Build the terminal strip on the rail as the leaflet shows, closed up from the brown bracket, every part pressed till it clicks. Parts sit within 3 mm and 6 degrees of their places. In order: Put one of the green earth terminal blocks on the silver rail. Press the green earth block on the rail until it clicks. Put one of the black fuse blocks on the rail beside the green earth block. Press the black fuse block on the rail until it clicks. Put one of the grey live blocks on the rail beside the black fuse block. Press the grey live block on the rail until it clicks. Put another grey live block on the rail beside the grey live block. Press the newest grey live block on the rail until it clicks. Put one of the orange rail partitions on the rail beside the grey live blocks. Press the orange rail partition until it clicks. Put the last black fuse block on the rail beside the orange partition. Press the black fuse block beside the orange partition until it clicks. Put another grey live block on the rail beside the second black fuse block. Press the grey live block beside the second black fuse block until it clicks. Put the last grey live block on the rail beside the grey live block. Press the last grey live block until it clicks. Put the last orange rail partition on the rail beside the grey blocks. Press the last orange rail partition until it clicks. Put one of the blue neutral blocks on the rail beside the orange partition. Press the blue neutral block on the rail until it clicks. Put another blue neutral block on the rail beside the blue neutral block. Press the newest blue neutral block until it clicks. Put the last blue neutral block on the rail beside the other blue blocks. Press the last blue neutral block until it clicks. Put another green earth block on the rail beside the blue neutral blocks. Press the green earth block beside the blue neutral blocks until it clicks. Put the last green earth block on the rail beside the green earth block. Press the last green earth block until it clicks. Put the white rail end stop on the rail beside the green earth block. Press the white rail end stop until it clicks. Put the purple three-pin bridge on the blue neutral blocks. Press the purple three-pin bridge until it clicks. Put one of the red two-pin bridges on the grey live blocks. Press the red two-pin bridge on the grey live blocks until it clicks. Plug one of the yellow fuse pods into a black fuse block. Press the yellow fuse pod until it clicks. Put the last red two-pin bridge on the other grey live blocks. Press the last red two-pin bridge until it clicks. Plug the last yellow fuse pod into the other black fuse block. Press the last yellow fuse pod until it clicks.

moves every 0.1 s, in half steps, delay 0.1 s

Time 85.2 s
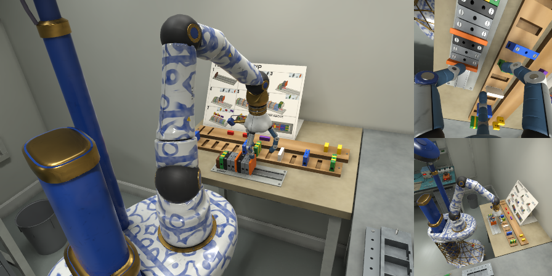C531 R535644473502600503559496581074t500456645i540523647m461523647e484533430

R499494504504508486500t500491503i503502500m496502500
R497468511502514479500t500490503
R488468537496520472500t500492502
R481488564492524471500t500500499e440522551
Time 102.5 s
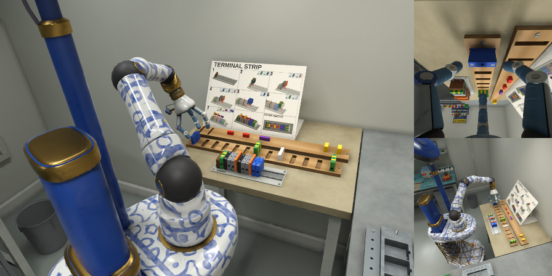C531 R479643519542589480578476558084t500450646i543524647m457525646e440563455

R498522499t500512500i490494500m510494500
R500512500t500512500i489494500m510494500
R500506500t500512500i489494500m510494500
R500502500t500512500i489494499m510494500
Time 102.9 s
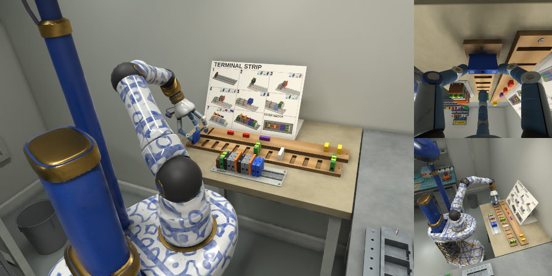C531 R479647519542589481578476558058t500463647i532519647m468519647e439565455

Rt500498500i500499499m510494500
R502496499t500502499i498496499m504497500
R502480499t500506498i492493497m503498498
R500456500t500513497i486491496m506496496
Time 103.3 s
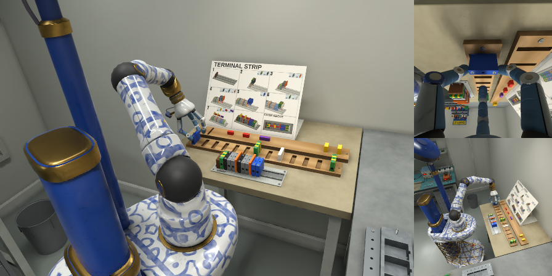C531 R479646519542589481578476558051t500464647i532520647m476514646e440564455

R499426498t500515496i483489494m509495495
R505406495
R518404482i488485495m504498499e511458472
R532418468i490483495
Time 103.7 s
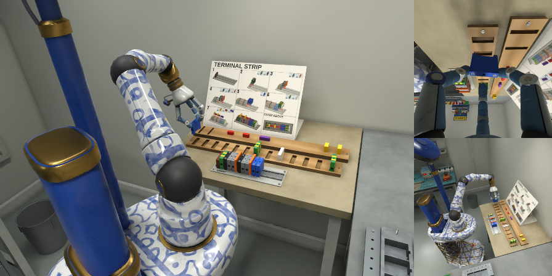C531 R479630518542589481578476558042t500466647i527523646m484509642e441559452

R554450447
R571482430
R580498423
R580500423i490482495
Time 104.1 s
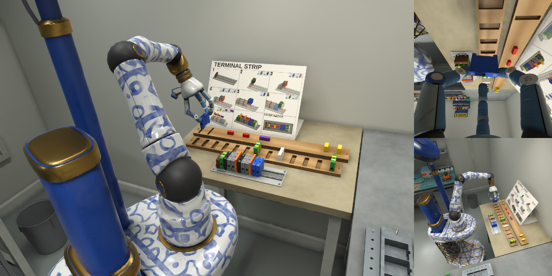C531 R494622503541589481578476557042t500466647i527522646m484509642e446545440

R580500423e525462457
R582498422e526464459
R582498422
R580500423
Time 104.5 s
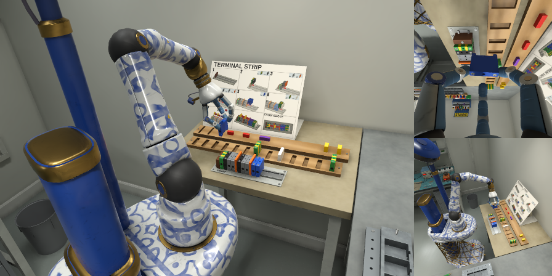C531 R511622487541589481578476557042t500466647i528522646m484509642e453536431

R580500423i491482495
R582498422
R582498422
R580502425
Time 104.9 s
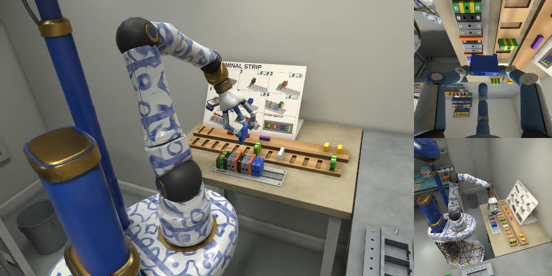C531 R527622472541589481578476557042t500466647i529521647m484509642e459531425

R572516432
R561536443
R540564464
R518584484
